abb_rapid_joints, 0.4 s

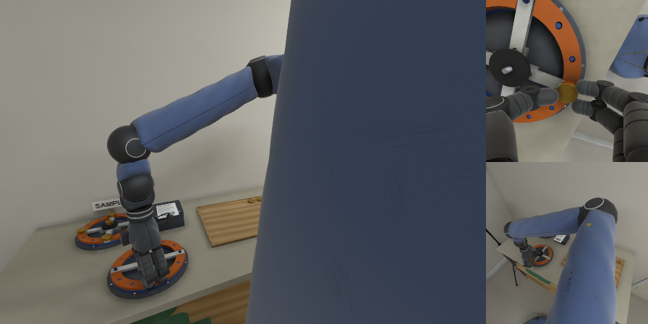R joints 94 0 -113 101 -67 0 -1, 609 186 43, 0 0 -100, -98 -18 0, 20, tips 0 -23 158, 15 21 160, -15 18 160. Torso joints 818. Base. Camera 64 229 491, 82 -51 -26, -53 -85 -1
MoveAbsJ [94.3,0.5,-112.8,101.0,-67.0,-0.4,-0.6], vmax, fine, tool0;
g_MoveTo 19.5;
Set_thumb [0.0,-22.8,158.3];
Set_index [15.2,20.6,160.3];
Set_middle [-15.2,17.9,160.1];
Set_torso [818.1];
Set_base [0.0,0.0,0.0];

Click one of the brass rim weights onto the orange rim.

MoveAbsJ [93.7,0.3,-113.2,100.7,-66.7,-0.9,-0.8], vmax, fine, tool0;
g_MoveTo 4.9;
Set_thumb [0.0,-15.9,155.1];
Set_index [15.2,13.8,157.2];
Set_middle [-15.2,13.5,157.9];
Set_base [0.0,-0.1,0.0];
